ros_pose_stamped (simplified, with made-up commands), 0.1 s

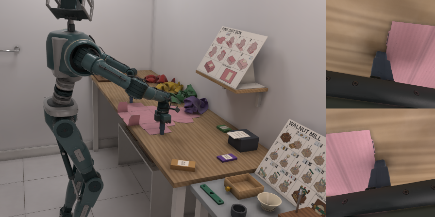R 463 -280 812, 1 0 -100, 9 -100 0, 0. L 468 273 812, 0 0 -100, -9 -100 0, 0. Base. Camera -277 -1863 1586, 40 85 -34, 91 -40 6
right_pose: {position: {x: 0.4628, y: -0.2796, z: 0.8121}, orientation: {x: -0.999, y: -0.045, z: -0.004, w: 0.001}}
right_gripper: {position: 0.0000}
left_pose: {position: {x: 0.4682, y: 0.2726, z: 0.8120}, orientation: {x: -0.999, y: 0.047, z: 0.001, w: 0.001}}
left_gripper: {position: 0.0000}
base: {forward: 0.0000, left: 0.0000, turn_left: 0.000}

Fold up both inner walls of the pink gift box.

right_pose: {position: {x: 0.4632, y: -0.2873, z: 0.8173}, orientation: {x: -0.999, y: -0.046, z: -0.004, w: 0.004}}
left_pose: {position: {x: 0.4680, y: 0.2764, z: 0.8155}, orientation: {x: -0.999, y: 0.051, z: 0.003, w: -0.005}}
base: {forward: -0.0001, left: -0.0002, turn_left: 0.000}
